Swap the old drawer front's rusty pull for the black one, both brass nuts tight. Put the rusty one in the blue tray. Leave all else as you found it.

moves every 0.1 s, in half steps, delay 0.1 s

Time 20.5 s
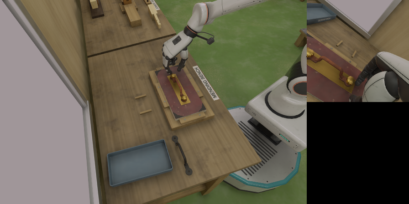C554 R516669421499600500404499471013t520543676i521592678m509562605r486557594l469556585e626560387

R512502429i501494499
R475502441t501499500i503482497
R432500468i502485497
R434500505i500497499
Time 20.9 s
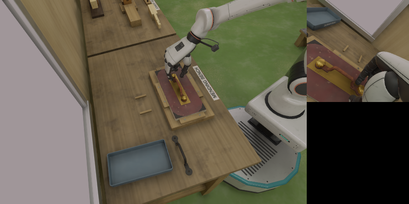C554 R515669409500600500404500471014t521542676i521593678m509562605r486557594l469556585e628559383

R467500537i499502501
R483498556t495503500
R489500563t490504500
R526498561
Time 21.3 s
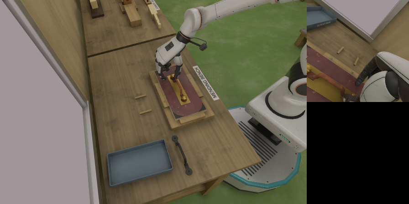C554 R507669414502600499404501471026t538530678i521592678m509562605r486557594l469556585e619562388

R565496535t487516498
R564498492t495504499
R537498460t499500500
R519500444
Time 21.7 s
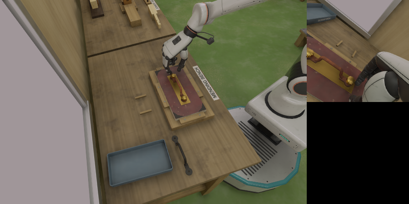C554 R516669420499600500404499471014t519543677i521595679m509562605r486557594l469556585e627560386

R513502431
R477502443i503483497
R434500469i502486497
R438500506i500497499
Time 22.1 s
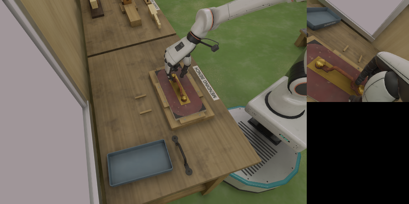C554 R513669409500600500404500471014t521541677i522591678m509562605r486557594l469556585e625560384

R473500538i499502501
R496496558
R506498562t491504499
R516496547t490509498
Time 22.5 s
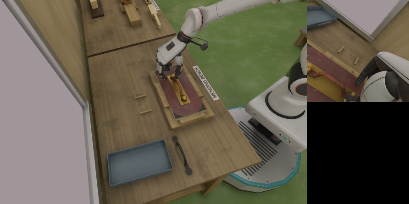C554 R508669414501600499404501471022t532533678i521592678m509562605r486557594l469556585e621561387

R534498518t495505498
R542498489t498501500
R538498466
R520500453
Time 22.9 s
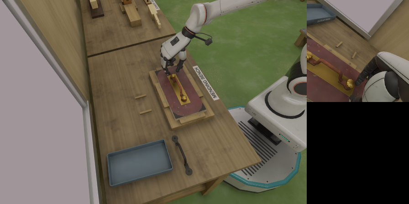C554 R514669419499600500404499471016t520542676i521595679m509562605r486557594l469556585e626560386

R501502443t501499500i501493498
R484502461i502489498
R468498483i501494499
R460498510i500499500
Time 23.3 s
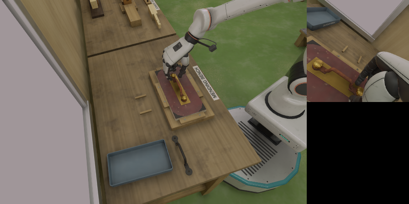C554 R513669409500600500404500471014t521541677i522591678m509562605r486557594l469556585e626560384

R465500531i499501500
R482500546
R499498555t494509498
R518498537t496512498i500501500
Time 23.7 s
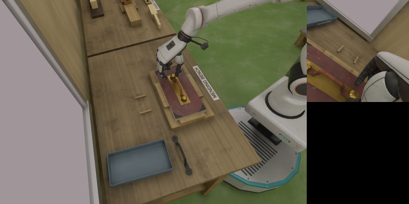C554 R508669417501600500404501471019t522536677i521591678m509562605r486557594l469556585e620562388

R536498516t499504499
R542498489t501500500
R540498468
R518500452
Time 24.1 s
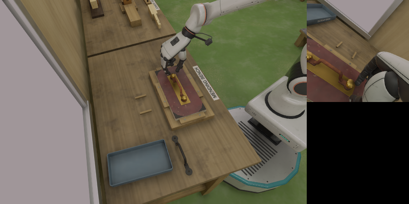C554 R514669419500600500404500471013t520543676i522592678m509562605r486557594l469556585e624561387

R501502443i501492499
R484502461t500499500i501489498
R468498483
R460500510i500499500
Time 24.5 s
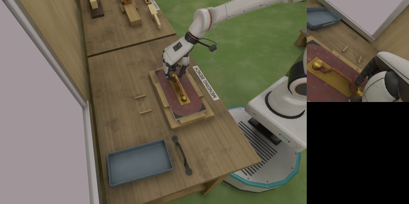C554 R513669409500600500404500471014t521541676i521591678m509562605r486557594l469556585e626560384

R465500527i500501500
R496498526i500501501
R523498518t495509499
R523498508t496511498
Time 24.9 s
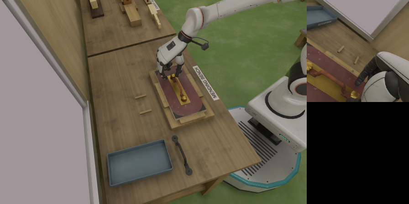C554 R510669414501600500404501471020t522536677i522592678m509562605r486557594l469556585e623561386

Rt499505500
Rt500500501
Rt501498500
Rt501502500i500495500
Rt500506500i500493500
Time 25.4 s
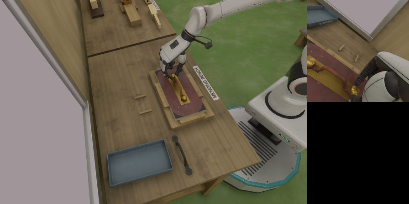C554 R511669414500600500404500471014t521542677i522592679m509562605r486557594l469556585e624560386

Rt500505500i500493500
Rt500501499i500497499
Rt501505498i501494498m500500498r500500498l501500498
Rt501509497i502491496m500499495r500500496l501500496
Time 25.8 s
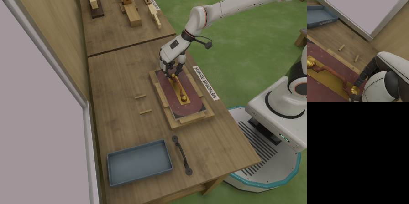C554 R511669414500600500404500471010t521543677i522587679m509562605r486557594l470556585e624560386

R502498500500498500500i501492498r500500496
R502496500500484500500t501510498i501492498m500500495r500500496l501501496
R500494500500470500500t501509498m500500495r500500496l501501496
R500492500500466500500i501491497r500500496
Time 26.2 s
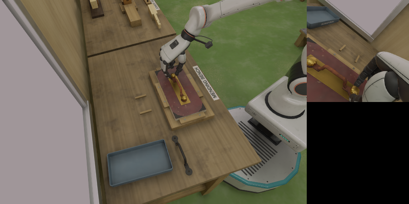C554 R512668414500600500407500463008t521545676i522587678m509561599r486557588l470556580e622561387

R502488500500468500500m500500496r499501496l500501497
R502480502498480500500m500500496r499501496l500501497
R499478508
R492484525m500500496r500501497l500501497
